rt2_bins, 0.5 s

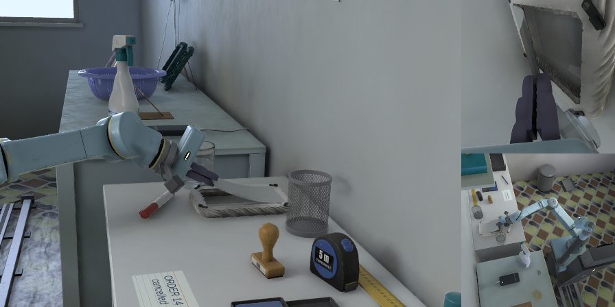R 311 681 856, 1 88 -47, 0 -47 -89, 1. Base. Camera 1372 442 1207, -93 24 -26, 25 97 3

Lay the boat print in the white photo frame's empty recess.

0 128 124 123 128 128 128 255 128 128 128
